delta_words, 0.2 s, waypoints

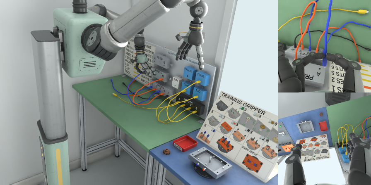R 263 370 1165, 0 100 0, -48 0 88, 126, tips 0 -75 145, 23 74 147, 0 74 147, -23 74 147. L 60 655 1715, 14 99 -2, -68 11 72, 2, tips 0 13 128, 23 -103 128, 0 -8 130, -23 -103 129. Base. Camera 1707, 3 42 91, 100 -6 0

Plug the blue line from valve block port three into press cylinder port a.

R right 0t500500500i500500500m500500500 L right 26 down 15 away 7 cw 5 tipright 1 close 2t500493496i500500500m500512492r500499500
